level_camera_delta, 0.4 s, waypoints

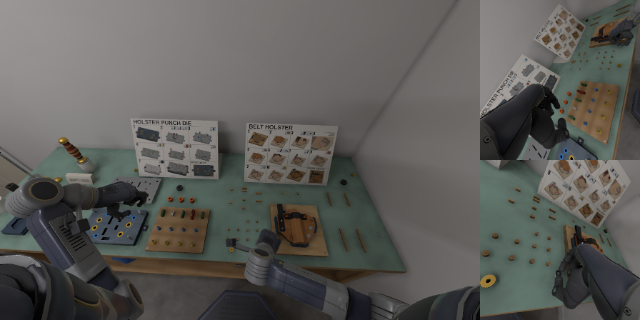R 88 746 217, 0 100 0, 45 0 89, 3, tips 17 33 107, 19 58 108, 7 44 67, -10 41 60, -22 40 54. L -338 536 265, 0 100 0, -67 0 -74, 10, tips 17 -29 107, 18 -65 108, 6 -44 74, -10 -40 66, -22 -39 59. Base. Head 3 48. Camera 769, 0 74 67, 100 0 0

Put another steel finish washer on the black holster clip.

R500478500500500500498t500503499i501496498m500500499r499501499l500500500 L500500500500500500501t500500500i500500500m500500499r500500499l500500500 E501500
